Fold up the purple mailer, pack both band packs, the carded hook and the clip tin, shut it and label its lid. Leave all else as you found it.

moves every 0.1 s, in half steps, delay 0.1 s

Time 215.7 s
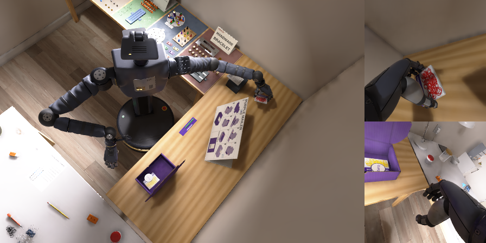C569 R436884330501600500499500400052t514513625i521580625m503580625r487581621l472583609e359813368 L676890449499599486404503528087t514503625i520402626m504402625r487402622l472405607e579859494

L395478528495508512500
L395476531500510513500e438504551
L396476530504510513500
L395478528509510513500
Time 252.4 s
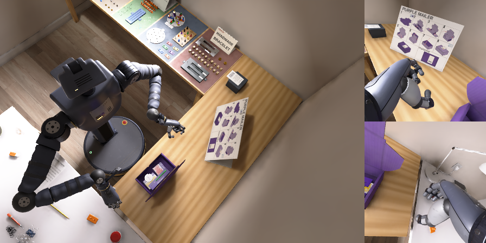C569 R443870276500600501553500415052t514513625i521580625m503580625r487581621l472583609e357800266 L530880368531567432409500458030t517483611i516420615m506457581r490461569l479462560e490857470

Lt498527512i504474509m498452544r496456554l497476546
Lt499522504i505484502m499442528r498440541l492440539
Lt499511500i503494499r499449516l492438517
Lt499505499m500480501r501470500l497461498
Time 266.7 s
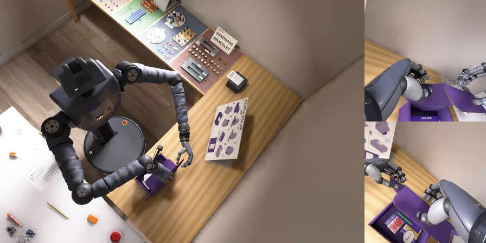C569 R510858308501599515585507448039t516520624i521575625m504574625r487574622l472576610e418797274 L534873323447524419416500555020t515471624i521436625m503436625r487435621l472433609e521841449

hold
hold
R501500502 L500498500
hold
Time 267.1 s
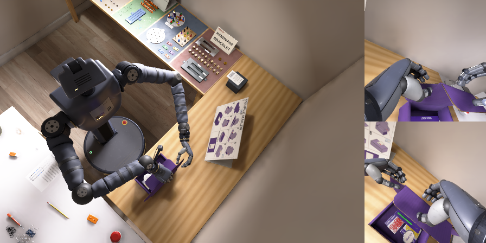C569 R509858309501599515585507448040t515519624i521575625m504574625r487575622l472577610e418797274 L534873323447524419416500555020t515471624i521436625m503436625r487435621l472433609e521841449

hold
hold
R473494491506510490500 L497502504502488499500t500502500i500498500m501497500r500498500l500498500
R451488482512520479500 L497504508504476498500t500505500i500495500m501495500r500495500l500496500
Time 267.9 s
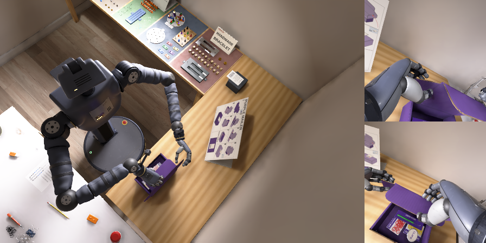C569 R496855303527593523573496432040t515520624i521575625m504574625r487575622l472577610e397802266 L534874325469529410405499532031t515476624i521430625m504430625r487429621l472428609e509853454

R444498474512522476500 L499508512504466498500
R442500473512524476500 L496508511506464499500
R442502473514524475500 L496506511506462499500
R444506472514524475500 L497506508505466497500
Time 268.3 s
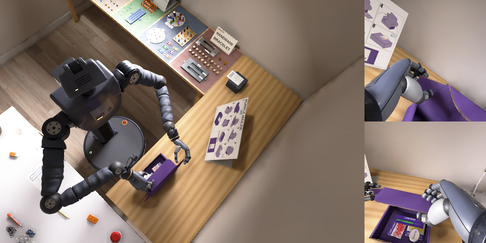C569 R485855298548584525559491420040t515520624i521575625m504574625r487575622l472577610e377809265 L535876327494533406400499507034t515477624i521429625m504429625r487428621l472427609e494864452

R447510471512522476500 L500506504504478498500
R447512471512522474500e419520516
R449514470513524473500e424514518
R451516469514524475500
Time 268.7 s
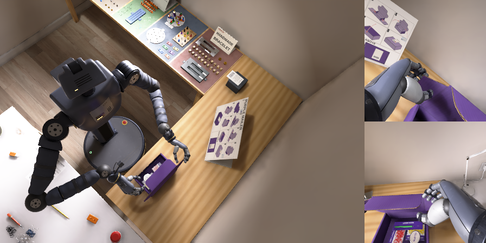C569 R474856291567571523542489410040t515520624i521575625m504574625r487575622l472577610e360814268 L535876328503535406400500497034t515477624i521429625m504429625r487428621l472427609e488868449

R453520468512524476500
R456522466512524474500
R461528463513524473500
R468532462514524475500
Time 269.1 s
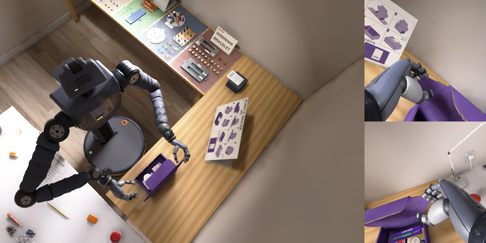C569 R465861283582555516524492403040t515520624i521575625m504574625r487575622l472577610e348817273 L535876328503534406400500497034t515477624i521429625m504429625r487428621l472427609e488868449

R481536462514524475500
R497540463512522474500e491560527
R526544467509520478500e506590535
R547548469510516484500e529600539
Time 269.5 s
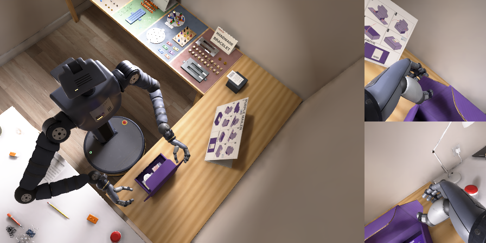C569 R465868275592538506507498400040t515520624i521575625m504574625r487575622l472577610e346829278 L535876328503534406400500497034t515477624i521429625m504429625r487428621l472427609e488868449

R562538480506510490500e542590535
R563528493e546576533
R561520501e546568533
R554520504e542558535
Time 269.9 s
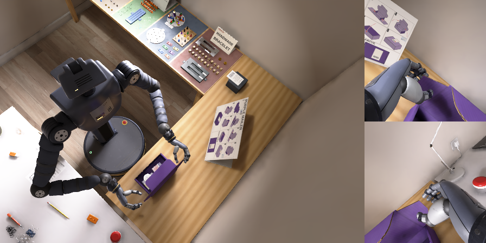C569 R478875273594534503503501400040t515520624i521575625m504574625r487575622l472577610e355846286 L535876328503534406400500497034t515477624i521429625m504429625r487428621l472427609e488868449

R533514504e527536522
Re511512508
hold
hold
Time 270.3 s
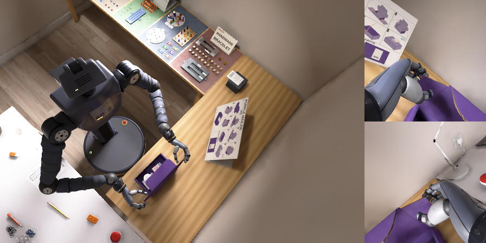C569 R483877273594534503503501400040t515520624i521575625m504574625r487575622l472577610e359851288 L535876328503534406400500497034t515477624i521429625m504429625r487428621l472427609e488868449

Rt500502500i500497500m500498500r500498500l500498500 Lt500498500i500503500m500502500r500503500l500502500
Rt500505500i500498500m500499500r500495500l500495500e497508508 L499500503t500496500i500501500m500501500r500505500l500505500
Rt500503500i500497500m500497500r500496500l500498500 Lt500497500i500502500m500503500r500502500l500503500
R498500501t500503500m500499500r500495500l500495500e496512513 Lt500497500m500501500l500505500
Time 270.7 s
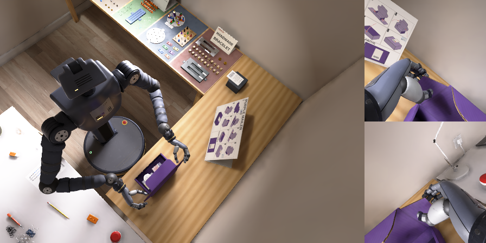C569 R483877273594534503503501400035t515523624i521572625m504573625r487571622l472573610e358852290 L535876328503534406400500497029t515474624i521430625m504430625r487431621l473430609e488868449

R498498501t501508498i500495499m500497499r500496500l500496500e496512515 Lt501492498i500504499m500503499r500501500
Rt500504500i500496500m500495500r500495500e496512515 L498500501t501489497i500506499m500503499l500504500
Ri500496500r500499500l500496500 L498500501t501484495i500508498m500505498
R499500503t499500501i500497501l500495500e497510513 L496500502500498500500t501491498i500505499m500503499r501502500
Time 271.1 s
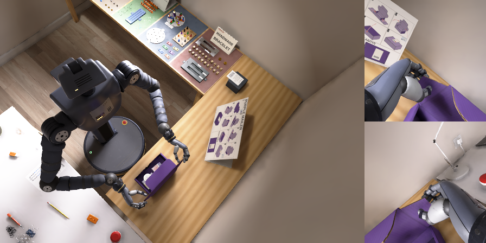C569 R482877273594534503503501400026t515527624i521568625m504568625r487567622l472569610e358854292 L535877328503534406400500497014t516464621i521436624m504434624r487431621l473434609e488868450

R498500501t500502500i500496500m500496500l500495500e496512515 L493500504500492500500t501491498i500505499m500503499l500501500
R497500504500502500500t500504500i500495500m500496500l500494500e497514517 L486500507500486500500t501494498m500502500r500503499e466516490
R495500507500506500500t500504500i500495500m500495500e500518522 L475500508500480500500t501493498i500504499m500504500r500503499l500503500e448522486
R493500513500512500500t500503500i500495500m499500500l500495500e504524530 L469500509500476500500t500494498i500504500m500504500
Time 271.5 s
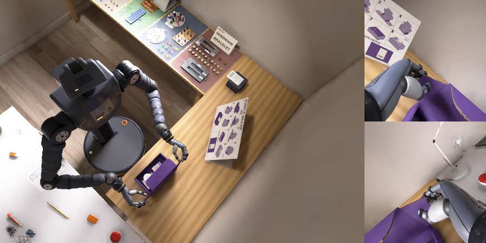C569 R482877274594534501501501400018t515530624i521563625m504564625r487568622l472562610e357857296 L532877330511534407401500488004t516458620i521441623m504437624r487431622l473435609e481871448

R490500521500518500500t500503500i500495500m500501500 L461502506500476500500i500504499m500504499l500503500
R491500527500524500500t500503500i500495500l500494500 L454504503500480500500t501494498i500504499m500504499l500502500
R491502536500524500500t500504500l500494500 L453506499500484500500t501493498i499505499m500504499l500502500
R494502546500522500500t501504498i499496498m500498499r500498499l500500499 L453506495498488501500m500505499r500503499e447512480
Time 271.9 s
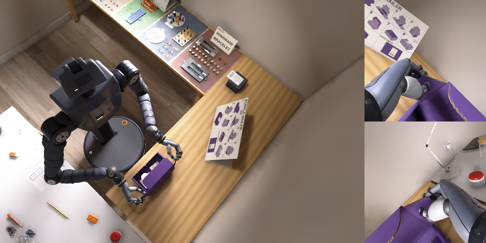C569 R479877278593534487486501401014t515534624i522560626m504565625r487568622l472556610e359864304 L524877331526535410404501473001t516455620i521442623m504438625r488431621l473439609e465876443

R498504550500518500500t502511496i499492496m500496498r500497499 L455506482498492501500t500496499i499506498m500506498l500502500e471508479
R502506548500512500500t502516494i499490496m500494498 L459504471500494500500m500507498r500503499e494504474
R512508546500510500500t501512496r500497499 L466504468t501496499i500507498l500502500e512502474
R522508545500508500500t501507498i499491497m500496499r501495499 L470506471498500501500e517500480
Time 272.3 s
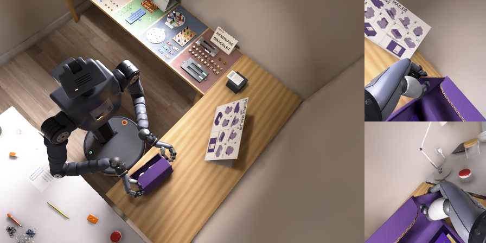C569 R479877287591534477475500403001t516543621i521556624m504562624r487567621l472558609e363869313 L516878327531534411405501468000t516456620i520441624m504441624r488434620l473441609e463877439

R533508539i499490496m500495499l500499501 L470516490496500500500t501494498i500509498m500503499e504500500
R539506534i499489496 L470524508493502499500t499491496
R533506526502498499500t501504499 L474522506i500513496
R522504518t502503499m500493497 L485514496t498492497
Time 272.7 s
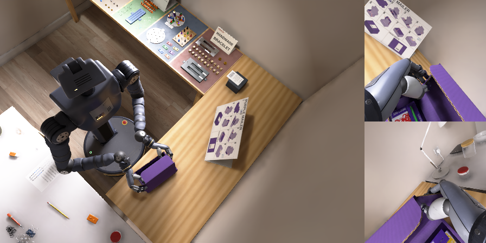C569 R483878292590535474472499404000t514545620i520557625m504563625r488569622l472557610e369872318 L513880328533530411406501465009t518458622i521432627m504437626r488434620l473441609e462877440

Lt499490496i500517495
Rt503506498i500490497m500495498r500496499 L490508489501506502500
hold
R513502509 L491506491
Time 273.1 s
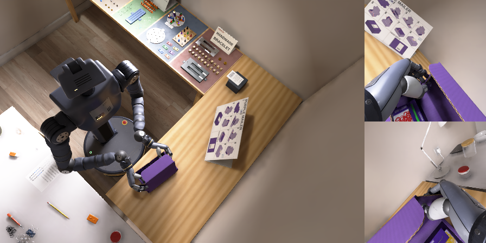C569 R484878293590534474472499404000t513546620i521558625m503564625r488570622l472557610e370872318 L512881328534531411406501465009t519458622i521431627m504437625r488434620l473441609e462877440

L501502497
Rt503503499m501493498r500495499 L513498507
Rt503501500i499491496m501494498r500496499 L519496515
Rt502501500i500494498m500496499r500497499 L521496519
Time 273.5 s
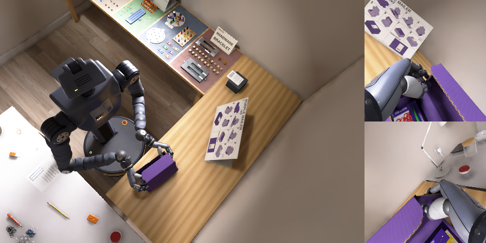C569 R485878293590534475473500404000t514545620i521557625m504563625r488569622l472557610e370873318 L515880331532531411406500466005t518457621i521435626m504439625r488434620l473441609e463876443

Rt500501500i500499500m500499500r500499500 L522496518t499491496i499513496m501506498l500501500
Rt500500499i500502500m499502500r500502500l500501500 L524498517t500491496i499511497e524492521
Rt500499500i500503500m500503500r500503500l500503500 L523500515t500491496i499509497e524492517
R501504502t500498500i500503500m500504500r500504500l500504500 L521500510
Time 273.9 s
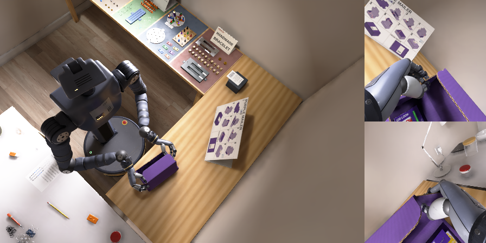C569 R485878293591534475473500404003t514545620i521559625m504565625r488571622l472558610e371873319 L520880334531531410405500467000t517455621i521440625m504441624r488434620l473442609e467875447

R494504501 L512500505t501491497i500507498
R483504497 Li500506498m500505498
R472502494 L500500500l500501500
R462502492m500499500r500497500 Lt501491496m500507498
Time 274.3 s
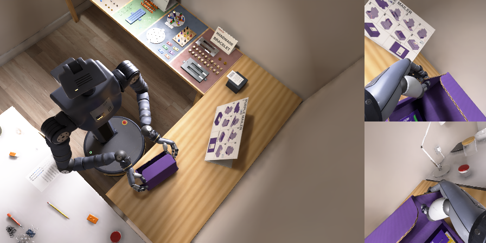C569 R482879293591535475474500404008t513542621i521561626m504568625r488573622l472561610e367872318 L521879335531531410405500468000t517455621i521441625m504440625r488434620l473443609e469874448

R457502490m500497500r500495500e458488488
R458502492t500502500i499499500m500495500r500492500l500499500e460486487
R466504495i500499500r500496500e466488490
R475502495t500502499r500494500
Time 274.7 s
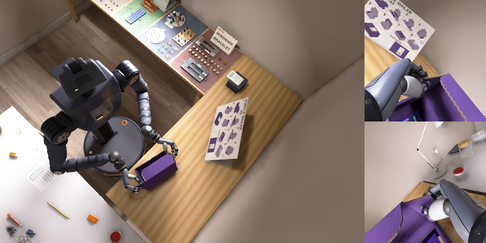C569 R474879292591534475474500404006t513541622i521560626m504564625r488568623l472560610e359870316 L521879335531531410405500468000t517455621i521441625m504440626r488434620l473443609e469874448

R485502496t500504498r500494500l500499500
Rr500493499 Lt502490496m500508497l500501500
hold
Rt502493503i500499500r500494498l501502500
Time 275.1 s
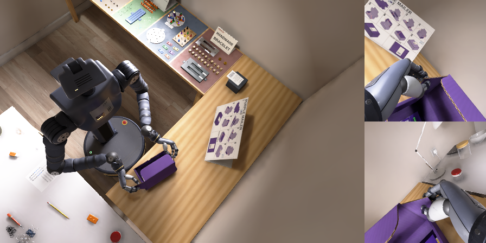C569 R472879291591534475474500404006t513540621i521560626m504563625r488566623l472559610e357869316 L521879335531531410405500468000t518455621i521441625m504440626r488434620l473444609e469874448

Rt503498501i500496498m500498499r500495498l501498500
Rt503505499i499492498m500496499r500495498
Rt503511496i499492497m500496498
Rt503512496i499494498m500497499
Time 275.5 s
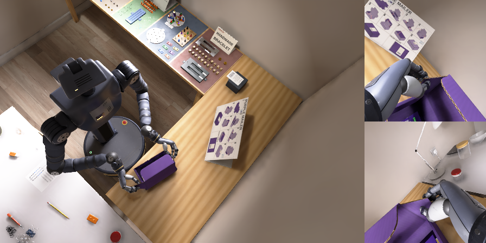C569 R472879291591534475474500404004t514538623i520553624m504559624r487564622l473558610e357869316 L521879335531531410405501468000t518455621i521441625m504440626r488434620l473444609e469874448

Rt503513495i500496498m500498499
Rt503513495i500496498m500497499l500499500 L500502500t503490495i500505499m500509495
Rt503513495
Rr500495498
Ri500495499
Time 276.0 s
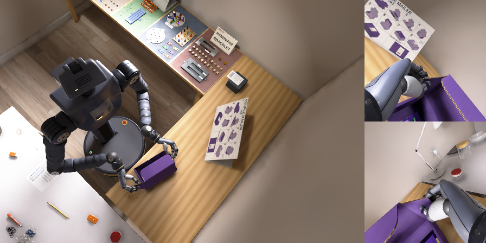C569 R472879291591534475474500404001t514539622i521552623m504558624r487564622l473557610e357869316 L521879335531531410405501468000t518455621i521442625m503441625r488434620l473444609e469874448

hold
Rt503513495r501496499
Rt503514495l500499500
Rm501497499
Ri499495498
Rt503514495
Rl500499500
Ri500494498
hold
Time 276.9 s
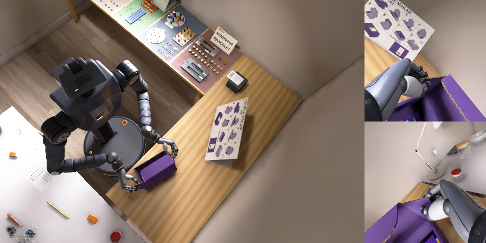C569 R472879291591534475474500404000t514540622i521552624m505558624r488564622l472555610e357869316 L521879335531531410405501468000t519455621i521442625m503441625r488434620l473444609e469874448

R502500499500502500500t504518493i500492497m500496499r500495498 L498502501t502485494i499505499m501509496
R508502498500508500500t504521491i499490495m500494498 L492502497501508502500t503482491i499507498m501510495r500501500
R517506498500514500500t504522490r500494498 L484500495504516503500t503481491i499508497
R525508501502514499500i499489495m500494498r500495498 L482502491505518502500i500510497m501511495l500501500
R528508502503512501500 L479502486504516503500r500501500
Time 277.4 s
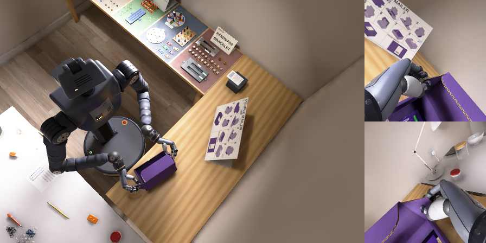C569 R474880291589534469467500406000t514541622i520552624m505557624r487563622l472555610e362872319 L519879334524532409403501474000t519455621i521441626m503441625r488435620l473444609e471873450

R530508503501510502500t504520491i500487494 L477504480503510501500t502481490
R533506504m500494497l500499500 L475502477503506501500
R533504508 L477502476
R531502513502496499500t502518492i498483493m500495498 L478502475499502503500e496506479
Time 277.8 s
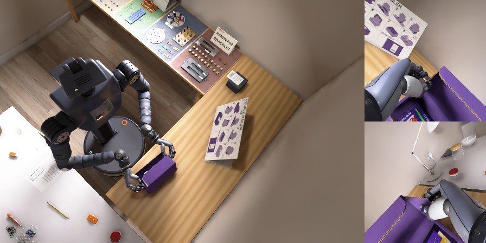C569 R479881290587534464461500408000t516542622i522555625m505556624r488559620l472554610e370874323 L515879331520535408402501479001t521456622i522440626m504442625r488436620l473445609e471874448

R533500517t501519491i497484493m500497499 L478502475
R534498519e528502502 L480504474
R530498519t498519491 L485504479
Rt499517492m500492497 Lt498479490i499516495r500501500
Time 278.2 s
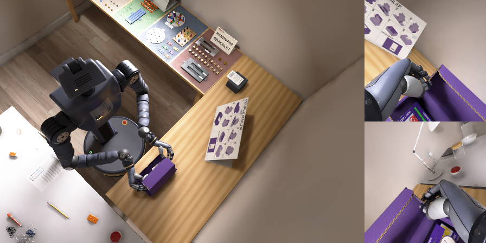C569 R483880292586534463460500408003t517543622i519561626m504560625r488559620l472554610e375874323 L514879328523534409403501476004t522457622i521436627m504440625r488436620l473445609e469875444

hold
Rt499516493m501490496 Lt498478489
R513506512
L489506487
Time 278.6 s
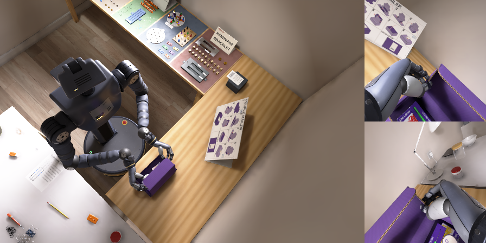C569 R484880292586534462460499408003t516543622i518561626m503560625r488559620l472554610e375874323 L513879328523534409403501476004t522457623i521436627m503440625r488437620l473445609e469875444

R506512517t498516493 L483514493
R498520523 L476524501t497478488m501512495r500501500
R494524528 L470530504499504503500
R496528527503494496500 L472532503496500502500
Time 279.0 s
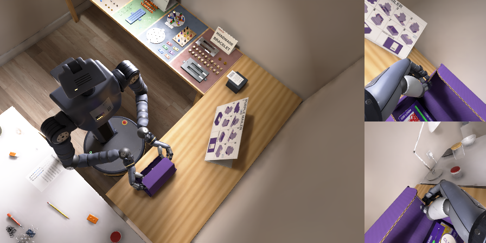C569 R482881294586534462460499408004t514542622i518562626m504560625r488559620l472554610e373875325 L512881330523534409403502476004t520457623i521436627m504439626r488437620l473445609e466875446

R496530524502496495500 L474534502495496503500
R495530521500496496500t501515494i502477491 L477536503495494503500
R490530516501496497500 L481536503496494502500
R487528511503496496500 L487534504496494502500
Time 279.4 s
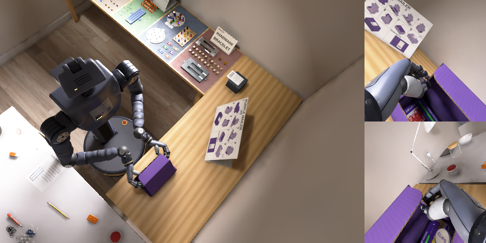C569 R479886297587530460459499409003t514542622i520561626m504558625r488559620l472554610e369875328 L508886333531530410405502468003t518456622i522436627m504439626r488438620l473445609e458876446

R486526507503496496500t500516493i498475489m500494497 L490532507496494502500
R485524505500496496500e481496494 L493528508496494502500
R491518504e489496492 L495520503499496503500
hold
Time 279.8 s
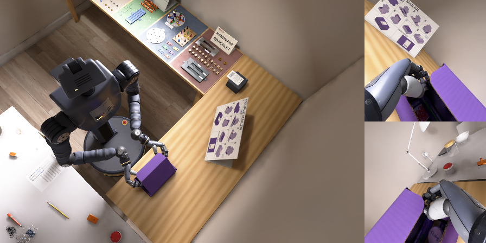C569 R475891297588527460458500409000t513542622i523557625m504556624r488559620l474553609e366875327 L507891335537527411408501462001t517455621i522438627m504441625r488438620l475445609e454876446

Rt502518492m501497499l497501500 Lt503480490i499514495r500501500l496500500
R504504504501498502500
Ll494500500
Rt502514494i497482493m500497499r500500501l496501501 Lt503482491i498512496m501510495
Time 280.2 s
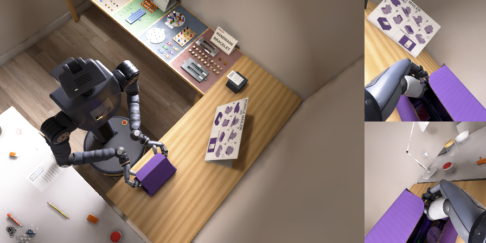C569 R475891297587527460458500409000t513542622i523557625m505556624r488559620l475553609e366875327 L507891335538528412408501461001t517455622i522438626m504441625r488438620l476445609e454876445

R501504502t501510496i497485494m500499499r500501501 L500508500t503486494i498510497m501509496l493500500
R500504500t501506498i498489496m500499500l497501500 L503508501t503488495i499508498m500508496
R497504499t500502500i499496499r500500499l499500500 L503506501t502490496i500507498r500499501l492499501
R496504497t500499500i501501500m500501500r500500499l500501500 L501506502t502491496m500507497l491498501
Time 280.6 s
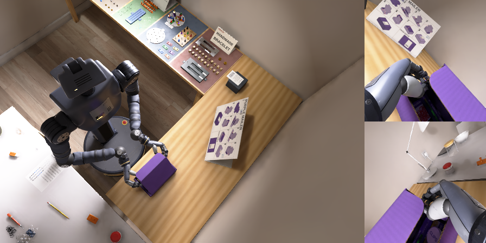C569 R474891297588527460459500409001t514541623i522557626m505556624r488560621l474553609e365874327 L507891335537528411408501462001t518456622i521439626m504442625r488438620l476446608e454876446

R496502497t500499500i501502500m500502500r500502499l500502500 Lt502492497i500506499m501506498
R496502497t500501499i501500499m500500499r499500500l501500500 Lt502491496m501505498r500501500l490497501
R496500496t500500499i500501500m500501500r500501500l500501500 Lt502492497i499505499
R495500494t500497500i500504500m500504500r500504500l500504500
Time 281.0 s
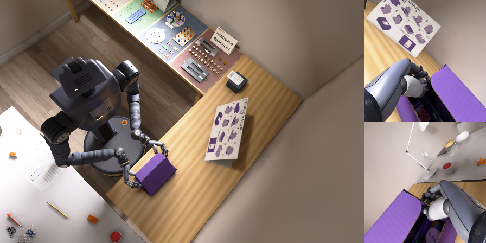C569 R473891297588528461459500409004t514539623i523558625m505557624r487560620l475555609e364874326 L507891336537528411408501462001t519457622i522439627m504442625r488438621l475446609e454876446

Rt500490501i499508500m500508501r500508501l500511500
R496500497t501491501i499504500m500504501r500504501l499511500 Lt501492497
R488500504t501489501i499505500m500506501r500504501
R479502513t501494501i499503500l498507500
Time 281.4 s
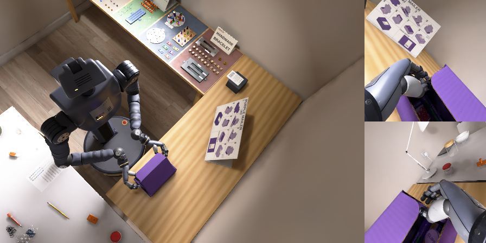C569 R472891296588528461459500409019t514530624i522564625m504563625r487566621l474565609e363874326 L507891336537528411408501462001t519457622i521439627m504442625r488439621l475446609e455876446

R464504518t501496500i499505500m500505500r500504501l499506500
R452504515i499503500l499505500 L499508498498498501500t501493497
R441502494t500499500e445480483 L496508497498488501500e488504481
R438498471499498503500t500499500i500501500m500502500r500501500l500502500 L496508496501478502500
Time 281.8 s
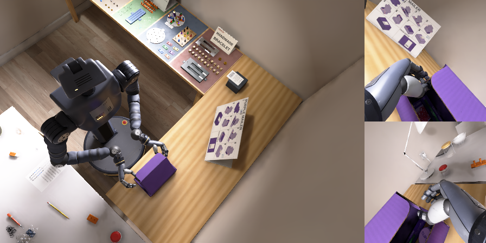C569 R464892299588528461459500409029t515525624i521569625m504568625r487570622l473571609e353871326 L508891336538527412408501460001t519457622i521439627m504442625r488439621l475446609e454876445

R451482460495490512500l500501500 L494508496501476502500
R469464464489482519500t500498500i500502500m500502500r500501500l500501500 L494508496500482500500
R481452471486478525500
R486448476487476527500m500502500r500502500l500502500 L497508499499498503500
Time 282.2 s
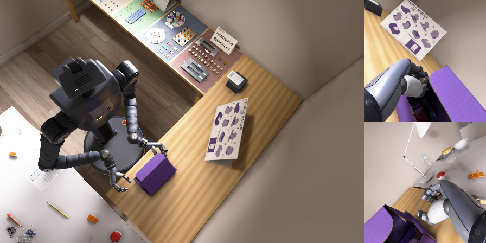C569 R454887292588535467468492406032t515524624i521570625m504570625r487571622l473573609e342863315 L507891335551527419415502447000t520456622i521440626m504443625r488439621l475443609e449877439

R492444479487476527500i500501500
R496444484486476525500t500498500i500501500r500502500e479448437
R504444494484476526500i500501500e490452440 Lt500493498m500504499l490500501
R510444502485476528500i500502500m500501500r500501500l500501500
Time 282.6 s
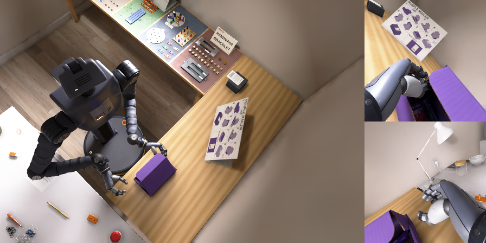C569 R452875289585549479489477403035t515522624i521572625m504572625r487573622l473574609e338852302 L507891335551528419415501447000t520456622i521440626m504443625r488439621l475443609e449877439

R521448512487476527500
R530454521487476527500t500498500m500502500r500502500l500502500
R537464529487476527500i500501500 L497508499
R541472533486476525500i500501500m500502500l500502500
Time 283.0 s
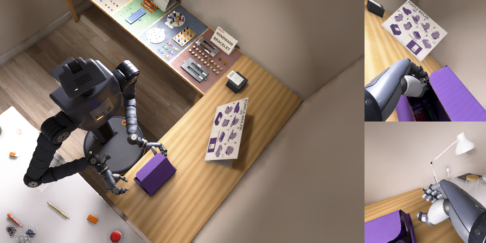C569 R457865292576563487511467406038t515520624i521573625m504574625r487574622l473576609e343849295 L507891335551528419415501447000t519456622i521440626m504442625r488439621l475444610e449877439

R546480533486476525500i500501500e559512475
R547484535485476528500t500498500i500502500r500501500l500502500e569512477
R547490537485476528500m500501500e573512481 Lt500492497i500505499l490501500
R548494538487476527500m500501500r500502500e577512484
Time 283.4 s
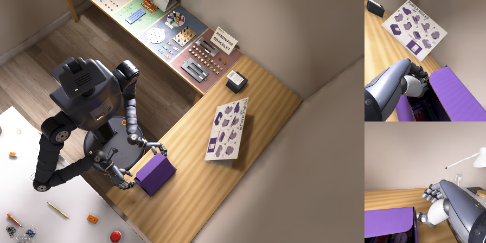C569 R466861300564576492534462414042t515519624i521575625m504575625r487575622l473578609e357852290 L507891335551528419415501447000t519456622i521440626m504442625r488439621l475444610e449877439

R550498537487476527500i500501500
R550500537487476527500t500498500i500501500m500502500r500502500l500501500
R548504538487476527500
R549506540486476525500i500502500r500502500l499502500
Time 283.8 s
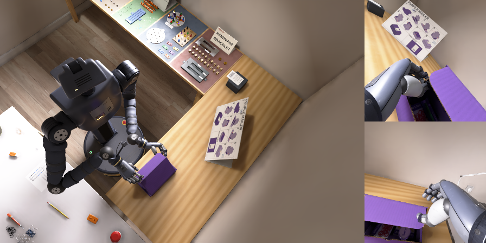C569 R476862309549587493556463426045t514517624i521576626m504577625r487577622l473579609e375854289 L507891335551527419415501447000t519456622i521440627m504442625r488439621l475444610e449877439

R549510540486476525500e583494496
R550512542487476527500t501498500i500502500m500502500r500502500l500502500
R557518547489480523500l500502500
R565524553493486517500t501500500i499500500m499500500r501500500l501500500
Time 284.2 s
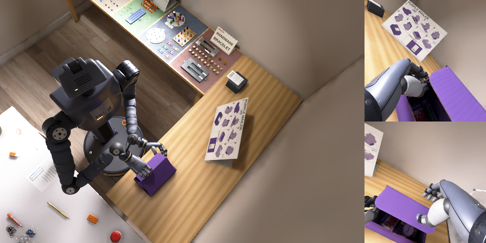C569 R486864318533594491575468441048t515515624i521578625m504578625r487579622l473581609e393854290 L507891335551527419415501447000t519456622i521440627m504442625r488439621l475444610e449877439

R552532541496492509500i500499500m500499500r500499500l500499500
R531538522t500502500i500498500m500498500r500498500l500497500e524506517
R518542509t500505500i500498500m500499500r500498500
R513538504t499500500i500499500
